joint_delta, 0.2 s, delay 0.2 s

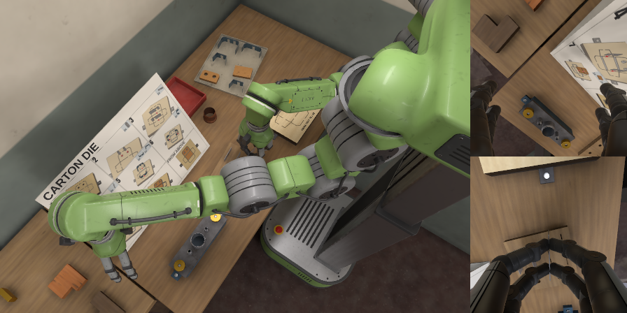R joints -58 -15 71 55 124 141 8, 310 157 76, 3 1 -100, -99 10 -3, 0, tips 18 -4 146, 18 6 146, -18 6 146, -18 -4 146. L joints 50 10 78 22 124 143 -151, 401 581 164, 0 0 -100, 71 -71 0, 126, tips 18 74 147, 18 -74 147, -18 -74 147, -18 74 147. Torso joints 794. Base. Camera 95 561 979, 25 -35 -90, -82 -57 0

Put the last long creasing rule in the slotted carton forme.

R539404526596460573774500t501523486i500467477m500468478r500533477 L500503500498499501499500 T499 B500500500
